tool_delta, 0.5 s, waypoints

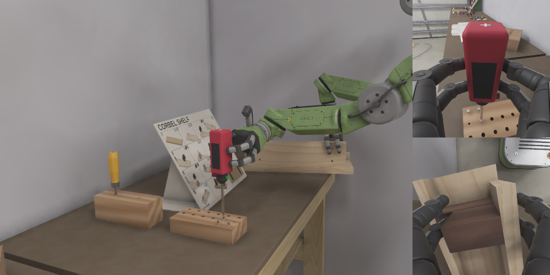R 500 324 1501, 16 99 -7, -41 0 -91, 88, tips 18 -52 147, 18 52 146, -18 52 146, -18 -52 146. L 34 213 936, -64 20 -74, -75 1 66, 34, tips 18 28 142, 18 -22 141, -18 -22 140, -18 28 144. Base. Camera 420, -1 17 98, 100 4 0

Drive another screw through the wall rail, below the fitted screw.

R501500500500500500501t500500500i500500500m500496500r500502501 L490499501500500500485t500447467i500560449m500558451r500434441 B500500500
